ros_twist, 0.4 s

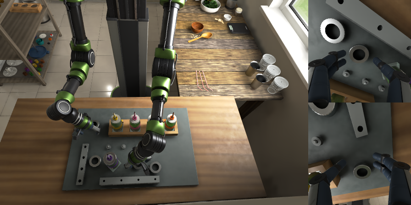R 543 -196 909, 0 0 -100, -18 -98 0, 64, tips 0 -41 146, 12 39 147, -12 40 146. L 706 61 908, 0 0 -100, 42 -91 0, 64, tips 0 41 146, 12 -40 147, -12 -40 147. Base. Camera 890 77 1808, -50 7 -86, 4 100 6

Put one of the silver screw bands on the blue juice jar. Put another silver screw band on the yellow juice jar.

right_twist: {linear: {x: -0.107, y: 0.014, z: -0.002}, angular: {x: 0.00, y: 0.00, z: 0.02}}
right_gripper: {position: 0.064}
right_thumb: {thumb_x: 0.000, thumb_y: 0.000, thumb_z: 0.000}
right_index: {index_x: 0.000, index_y: 0.000, index_z: 0.000}
right_middle: {middle_x: 0.000, middle_y: 0.000, middle_z: 0.000}
left_twist: {linear: {x: -0.003, y: 0.000, z: 0.000}, angular: {x: 0.00, y: 0.00, z: 0.00}}
left_gripper: {position: 0.064}
left_thumb: {thumb_x: 0.000, thumb_y: 0.000, thumb_z: 0.000}
left_index: {index_x: 0.000, index_y: 0.000, index_z: 0.000}
left_middle: {middle_x: 0.000, middle_y: 0.000, middle_z: 0.000}
cmd_vel: {linear: {x: 0.000, y: 0.000}, angular: {z: 0.000}}
